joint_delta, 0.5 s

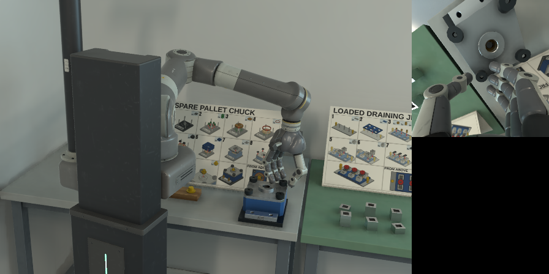R joints -23 81 -84 115 54 100 167, 462 -269 852, 1 3 -100, 33 94 4, 34, tips 0 -29 176, 30 27 178, 0 28 178, -30 27 178. Torso joints 743. Base. Camera -1125 -732 1575, 85 41 -34, 44 -90 3

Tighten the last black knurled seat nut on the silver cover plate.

R498483487500477506500499t500499500i500500500m500500500r500501500 B500500500
